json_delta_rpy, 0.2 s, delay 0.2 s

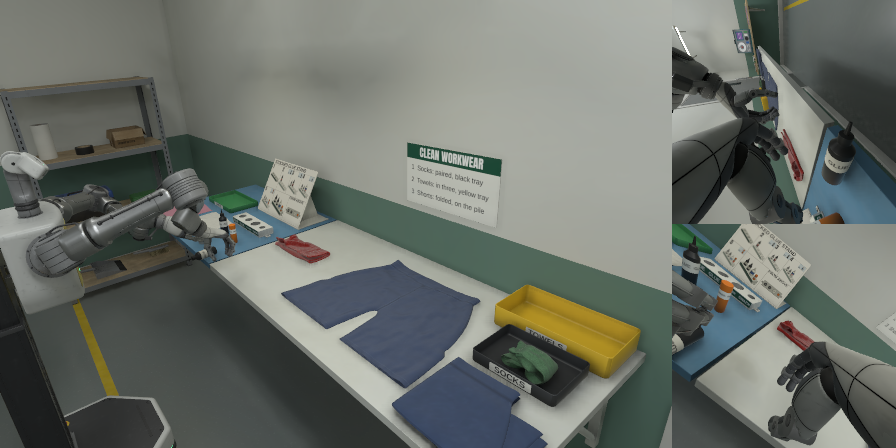R 618 -52 87, 5 0 -100, 100 4 5, 43, tips 14 21 134, 25 80 135, 6 80 135, -11 81 131. L 609 151 112, 86 10 -50, -11 99 -1, 70, tips 12 -8 134, 25 -94 135, 6 -94 135, -11 -95 131. Base. Camera 46 -1630 851, 55 75 -38, 79 -61 -6

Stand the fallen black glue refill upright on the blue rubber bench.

{"left": {"position": {"x": -1.0, "y": 0.8, "z": -15.6}, "rotation": {"roll": 0.3, "pitch": -2.1, "yaw": -0.6}, "grip": 0.69}}
